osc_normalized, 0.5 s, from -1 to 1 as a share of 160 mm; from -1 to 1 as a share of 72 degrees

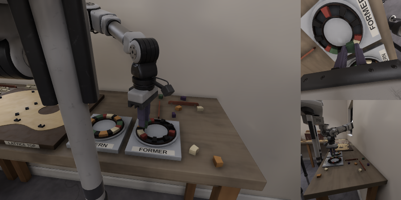R 275 -301 933, 1 0 -100, -83 56 -1, 20. Base. Camera -157 -253 1220, 89 -14 -44, -14 -99 2

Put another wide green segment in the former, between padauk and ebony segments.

[-0.209, -0.042, -0.078, 0.003, 0.004, -0.012, 1.00, 0.000, 0.000, 0.000]
